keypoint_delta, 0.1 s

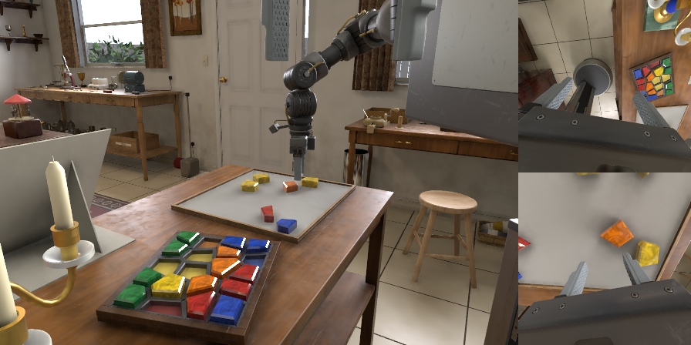R 122 327 1064, 0 100 0, 23 0 97, 64. L 54 -12 285, 0 100 0, -64 0 77, 110. Base. Camera 406, 0 29 96, 100 0 0

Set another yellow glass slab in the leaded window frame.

R530503551497501501500500500 L500500500 B500500500
